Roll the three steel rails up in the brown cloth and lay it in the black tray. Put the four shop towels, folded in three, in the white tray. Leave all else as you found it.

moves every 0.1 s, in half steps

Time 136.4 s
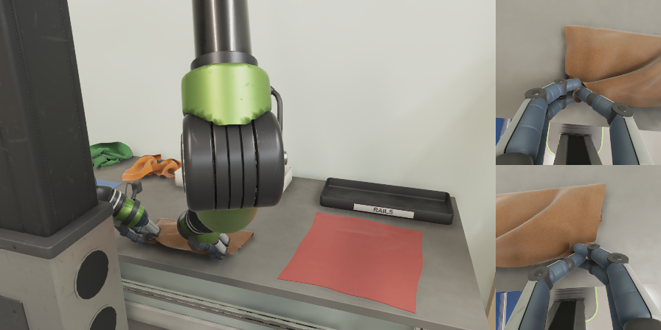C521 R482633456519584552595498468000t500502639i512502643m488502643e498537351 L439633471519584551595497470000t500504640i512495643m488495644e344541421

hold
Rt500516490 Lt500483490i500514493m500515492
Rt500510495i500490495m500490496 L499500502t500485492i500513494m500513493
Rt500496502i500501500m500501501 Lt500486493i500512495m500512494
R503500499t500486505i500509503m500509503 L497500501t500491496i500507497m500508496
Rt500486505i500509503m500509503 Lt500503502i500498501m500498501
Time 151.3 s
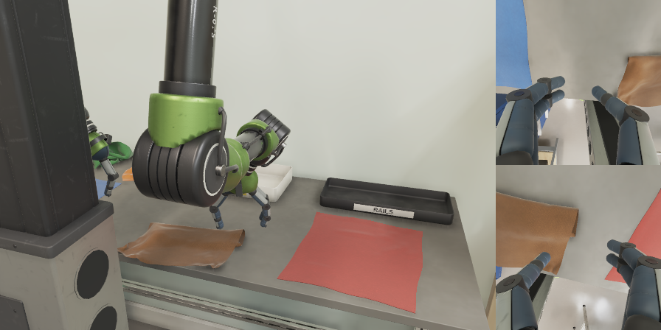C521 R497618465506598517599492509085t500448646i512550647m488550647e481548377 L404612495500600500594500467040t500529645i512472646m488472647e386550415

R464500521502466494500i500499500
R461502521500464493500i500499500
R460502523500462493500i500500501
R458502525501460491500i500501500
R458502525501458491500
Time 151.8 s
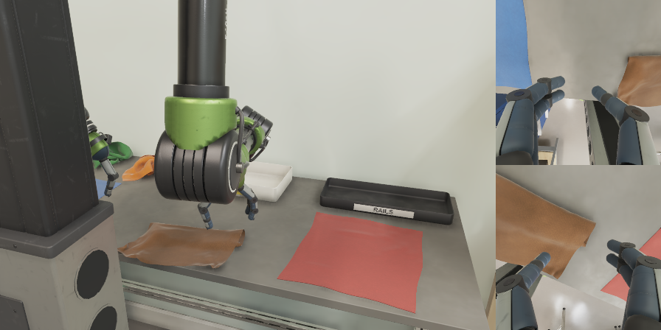C521 R490619469507598519593487533085t500448646i512550647m488550647e486550380 L404612495500600500594500467040t500529645i512472646m488472647e386550415

R457504524500456493500
R457504524500456493500
R457504524500456493500t500504500i500497500m500497500
R457504524501454491500t500501500i500499500m500499500
R458506522501454491500t500505500i500495500m500496500
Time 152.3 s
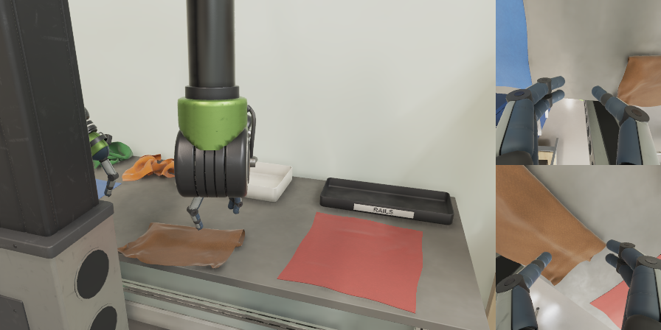C521 R482620474507597521578481559082t500450646i512549647m488549647e490551386 L404612495500600500594500467040t500529645i512472646m488472647e386550415

R458506522501454491500t500499500i500501500m500501500
R457506519498454492500i500501500
R457506519496456492500m500501500
R459506518493456493500
R459506518492458494500
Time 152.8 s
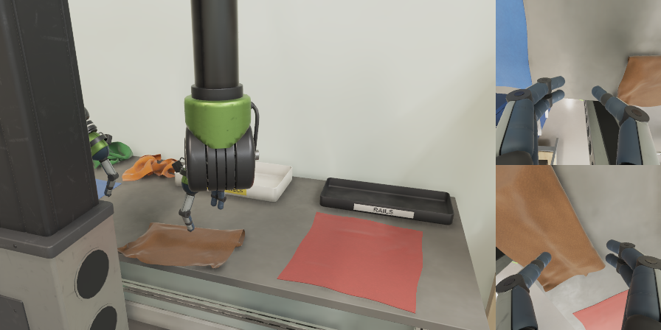C521 R474621478506597522556479580082t500450646i512549647m488549647e491552394 L404612495500600500594500467040t500529645i512472646m488472647e386550415

R460508516491458496500
R463510515491458496500
R465512515491460496500
R469512513492460494500i500499500
R475514512491464496500t500503500i500497500m500497500
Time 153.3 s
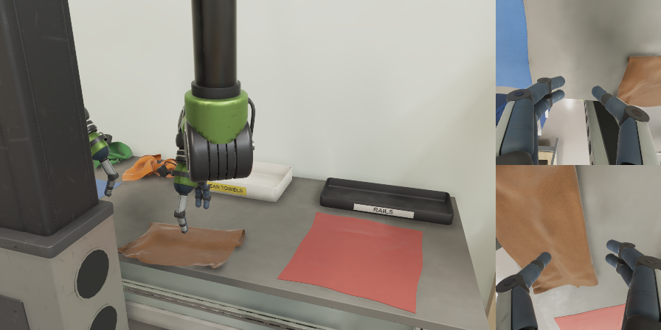C521 R467623481504598517532483593082t500450646i512549647m488549647e490552404 L404612495500600500594500467040t500529645i512472646m488472647e386550415

R480516511491468496500t500499500i500499500m500500499
R487524508486478500500t500500499m500501500
R489532509483488503500t500499500i500501500m500501500
R493540507479494505500
R495542507479498505500
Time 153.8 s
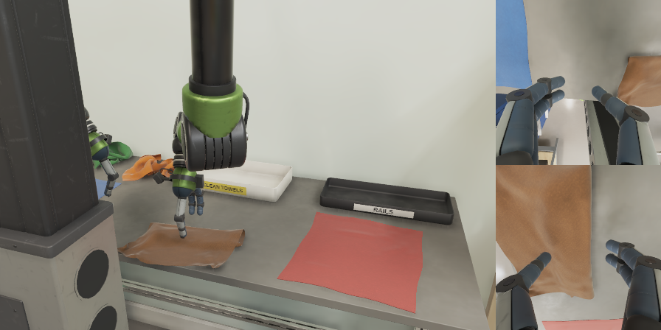C521 R464629483502600507520492598082t500450646i512548647m488549647e488552414 L404612495500600500594500467040t500529645i512472646m488472647e386550415

R498532503
hold
hold
hold
hold
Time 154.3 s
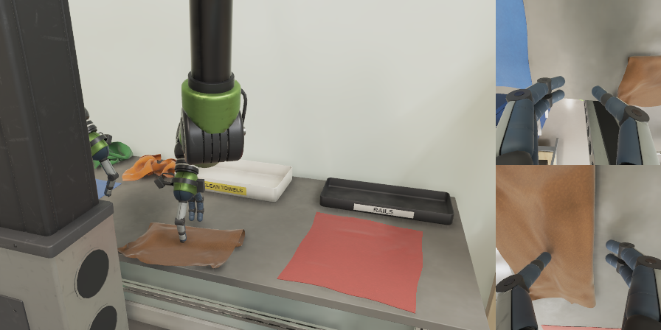C521 R464632483501600502520498598082t500450646i512548647m488549647e487551419 L404612495501600500594499467040t500529645i512472646m488472647e386550415

hold
hold
R500502500
R501504498499500502500
R499506497
R499508497497500501500
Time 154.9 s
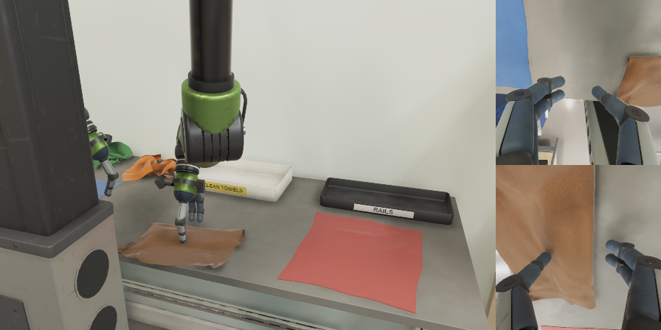C521 R464633484500600502520498598082t500450646i512548647m488549647e486551420 L404612495501600500594499467040t500529645i512472646m488472647e386550415

R501510498
R501510498497502501500
R501510498
R501508498
hold
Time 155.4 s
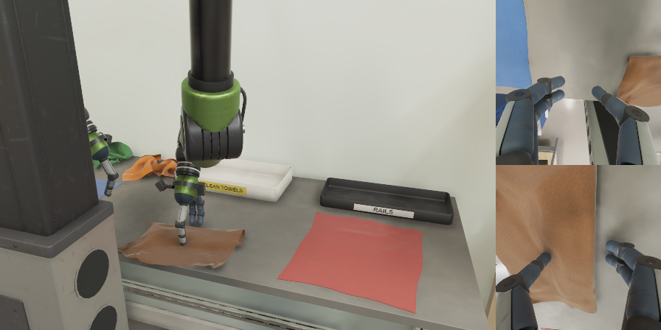C521 R464635483500600500521500598082t500450646i512548647m488549647e486550421 L404612495501600500594499467040t500529645i512472646m488472647e386550415

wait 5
R499498497
hold
hold
hold
Rt500502500i500499500m500498500
Rt500506500i500495500m500495500
R499500497t500502500i500499500m500498500
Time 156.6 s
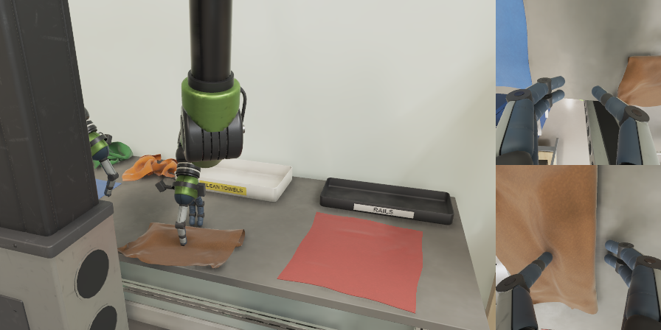C521 R464635483500600500521500598076t500453646i512546647m488546647e486550421 L404612495501600500594499467040t500529645i512472646m488472647e386550415

Rt500507500i500494500m500494500
Rt500499500i500499500m500499500
Rt500504500i500496500m500497500
Rt500500499i500499500m500499500
Rt500505499i500496500m500496500
R501500496t500503500i500497500m500497500
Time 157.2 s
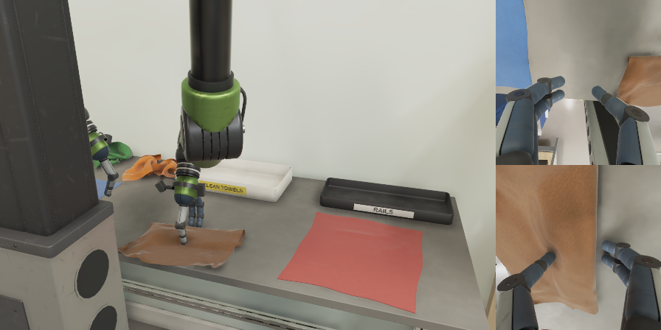C521 R464635483500600500521500598067t500458645i512542647m488542647e486550421 L404612495501600500594499467040t500529645i512472646m488472647e386550415

Rt500508500i500493500m500494500
Rt500503500i500497500m500497500
Rt500508499i500494499m500494499
Rt500501500i500498500m500497500
R499500497t500504500i500496500m500497500
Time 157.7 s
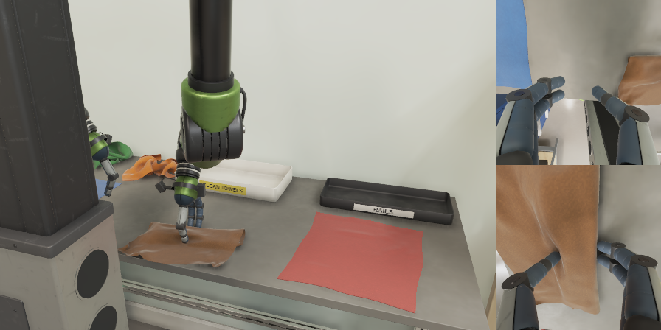C521 R464635483500600500521500598054t500464645i512536646m488536646e486550421 L404612495501600500594499467040t500529645i512472646m488472647e386550415

Rt500501501m500498501
Rt500508499i500494499m500494499
Rt500516496i500489498m500488498
Rt500518496i500488498m500487498
R501500498500500500500t500512498i500492499m500492499
Rt500510498
Rt500509498i500493499m500493499
Rt500516496i500488498m500488498
R499500497t500525492i500481496m500481496
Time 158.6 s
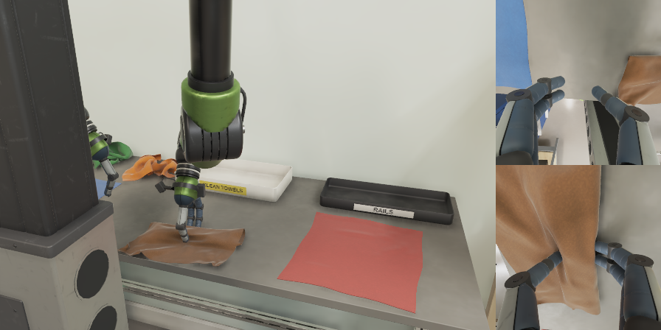C521 R464635483500600500521500598045t500469645i512531646m488531646e486550421 L404612495501600500594499467040t500529645i512472646m488472647e386550415

Rt500531489i500477494m500476494
Rt500532488i500476493m500476493
Ri500475493m500475493
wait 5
R499498497
R501496498
R501492498
R500488500503498499500
R500484500
R500482500
R500480500503500499500t500532487
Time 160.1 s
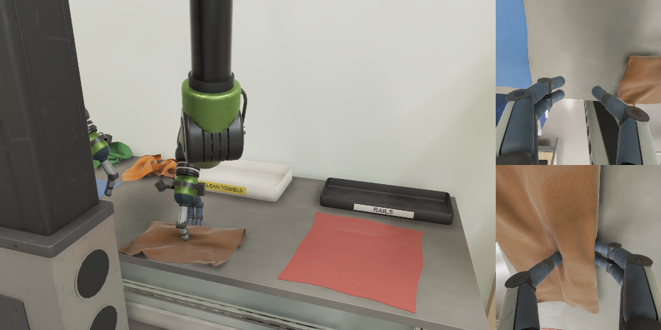C521 R464634483500600501520499598044t500469645i512530646m488531646e486551420 L404612495501600500594499467040t500529645i512472646m488472647e386550415

R500480500504500498500
R500476500
R501480498t500527489i500476492m500476492
Rt500511497i500486496m500486496
Rt500507500i500489497m500488497
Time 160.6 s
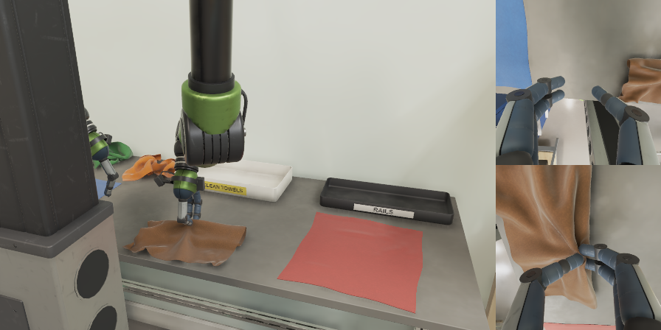C521 R464631483501600503520497598000t500499634i512509641m488510641e487551418 L404612495501600500594499467040t500529645i512472646m488472647e386549415

Rt500508499i500488497m500487496
Rt500510496i500486495m500486494
Rt500511495i500485494m500484493
Rt500512495
Ri500484493
Rt500513494i500483493m500483492
Rt500513493i500482492m500482491
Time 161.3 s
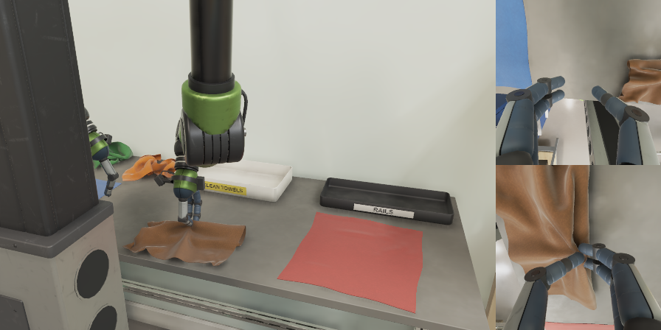C521 R464631483501600503520497598000t500500638i512509644m488509644e487551418 L404612495501600500594499467040t500529645i512472646m488472647e386550415

hold
Rt500514492i500481491m500481491
Rt500513494i500483492m500482492
R499500497t500511494i500484492m500484492
R499506497t500510495i500485493m500484492
R499508497499500502500t500504499i500490496m500490495
Rt500491504i500501500m500501499
R499504497497500501500t500484506i500507501m500506501
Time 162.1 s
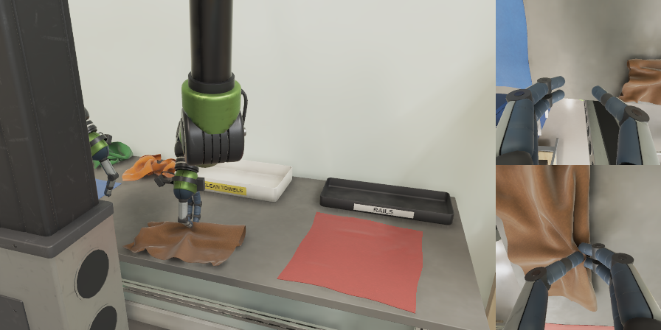C521 R464631483501600502520498598000t500496640i512509645m488510645e487551418 L404612495501600500594499467040t500529645i512472646m488472647e386549415

R498504496497500501500t500480507i500510502m500509501
R498502499497500501500m500509502
Rt500492501i500507501m500507501
R499500497t500497500
hold
hold
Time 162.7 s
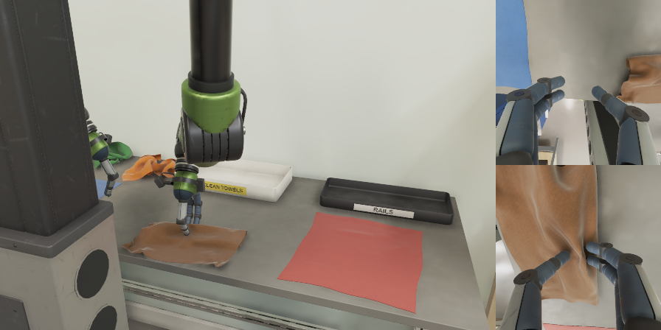C521 R464632483500600501520499598025t500479646i512520647m488520647e486551420 L404612495501600500594499467040t500529645i512472646m488472647e386550415

Rt500497500i500503500m500503500
hold
Rt500498500
hold
Rt500497500i500503500m500503500
hold
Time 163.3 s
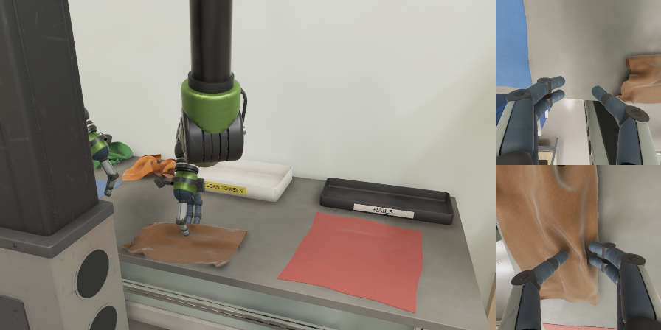C521 R464632483500600501520499598032t500475646i512524647m488524647e486551419 L404612495501600500594499467040t500529645i512472646m488472647e386550415

Rt500498500
hold
Rt500497500i500503500m500503500
hold
R501500498t500498500
hold
Rt500497500i500503500m500503500
hold
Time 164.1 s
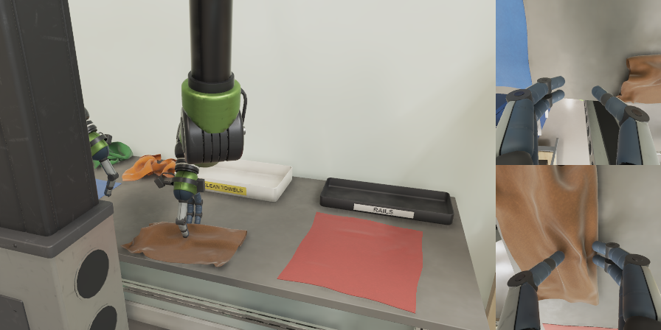C521 R464632483500600501520499598043t500470646i512529647m488529647e486551419 L404612495501600500594499467040t500529645i512472646m488472647e386550415

Rt500498500
hold
Rt500497500i500503500m500503500
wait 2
R499500497
Rt500497500i500503500m500503500
hold
Rt500498500
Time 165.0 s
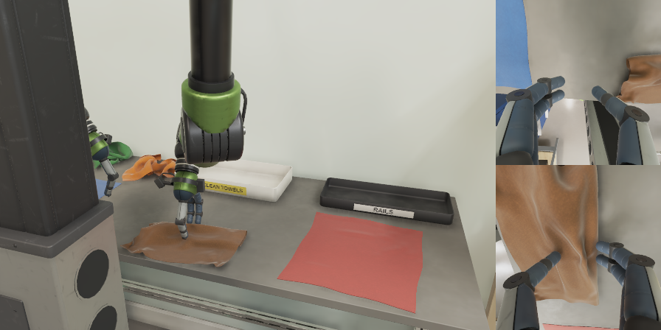C521 R464632483500600501520499598054t500464646i512535647m488535647e486551419 L404612495501600500594499467040t500529645i512472646m488472647e386550415

hold
R501500498t500497500i500503500m500503500
R501502498
Rt500496500i500504500m500504500
R498504499t500497500
Rt500496500i500505500m500505500
R499504497
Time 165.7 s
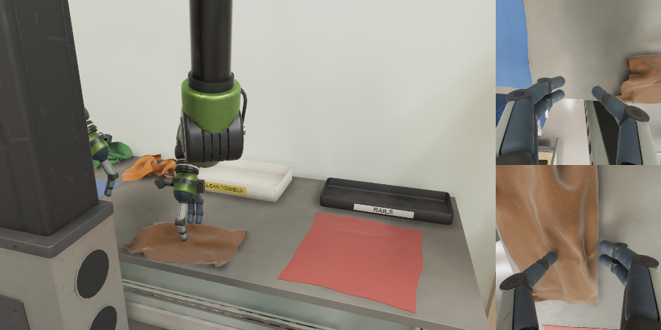C521 R464633483500600501520499598063t500459646i512539647m488539647e486551420 L404612495501600500594499467040t500529645i512472646m488472647e386550415

Rt500495500i500505500m500505500
R501502498
R501502498
hold
Rt500498500i500502500m500502500
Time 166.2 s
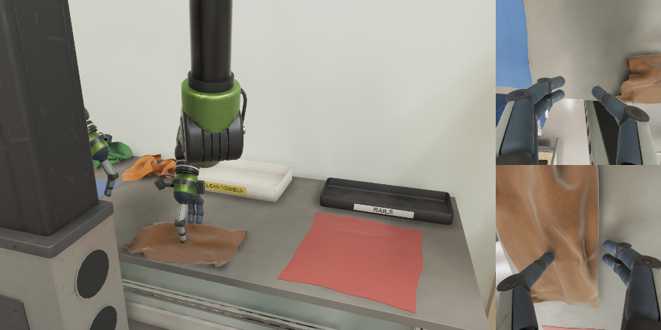C521 R464633483500600501520499598073t500454646i512544647m488544647e486551420 L404612495501600500594499467040t500529645i512472646m488472647e386550415

R499498497
R499496497503500499500t500497500i500503500m500503500
R499492497t500498500
R499490497504500498500t500497500i500503500m500503500
R499486497504500498500t500498500
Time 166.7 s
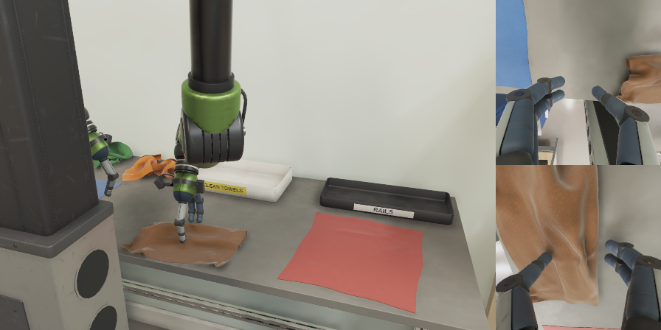C521 R464633483501600502520498598080t500451646i512548647m488548647e486551419 L404612495501600500594499467040t500529645i512472646m488472647e386550415

R501486498
R501488498503500499500
hold
hold
hold
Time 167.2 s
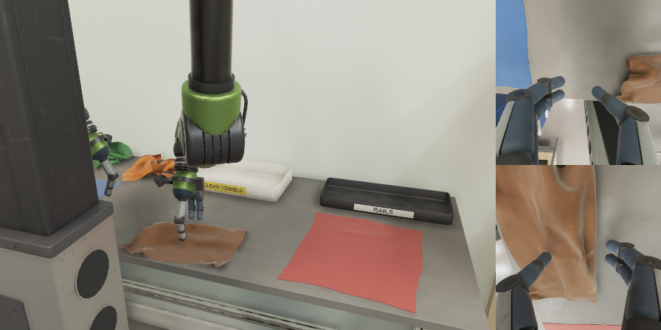C521 R464631483501600503520496598082t500450646i512549647m488549647e487551418 L404612495501600500594499467040t500529645i512472646m488472647e386550415

R507498497502500501500 L513500495503508499500t500501500i500499500m500499500
R513496495505500503500 L525500493507518500500t500503500i500497500m500497500
R521494495t500504500i500497500m500498500 L536500491509524501500
R523492494508500503500t500499500i500501500m500501500 L538500490510528500500t500503500i500497500m500497500
R522492496508500503500t500504500i500497500m500497500 L541502490510530500500
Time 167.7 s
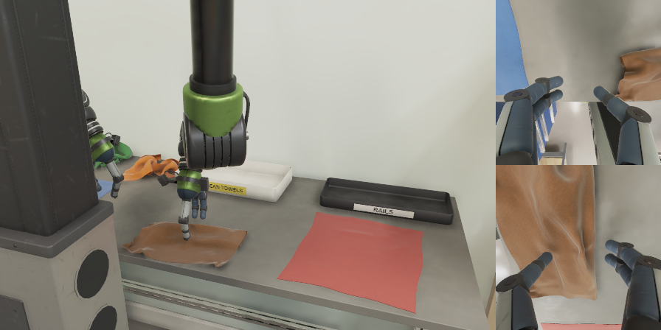C521 R467630483500600506520494598080t500451646i512548647m488548647e488551415 L409612495500600504590502456046t500532645i512469646m488469647e384549414

R522492496508500503500t500499500i500501500m500500499 L540502491510530500500t500503500i500497500m500497500
R522494496508500503500 L538504490510530500500
R522494496506500502500t500499500i500500499 L537504492510530500500t500503500i500497500m500497500
R522494496506500502500 L536504491510530500500
R521494495506500502500m500499501 L536504491510530500500t500503500i500497500m500497500
